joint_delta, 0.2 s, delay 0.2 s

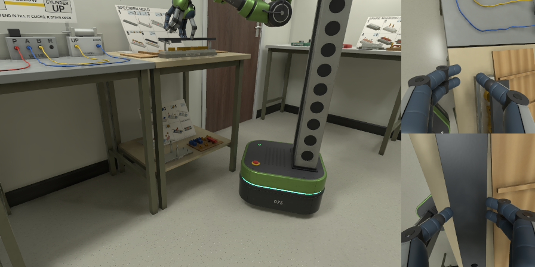R joints -33 45 49 37 -109 75, 562 157 949, 0 -3 -100, 83 -56 1, 49, tips 0 -32 144, 12 34 146, -12 34 147. L joints 25 2 115 42 -71 110, 580 363 993, 48 13 -87, 70 -65 28, 23, tips 0 21 145, 12 -20 146, -12 -20 147. Torso joints 679. Base. Camera 97 1440 974, 27 -88 -39, -96 -30 1

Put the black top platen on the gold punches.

R499507486493501493485t500531489i500473493m500473493 Lt500500500i500500500m500500500 B500500500
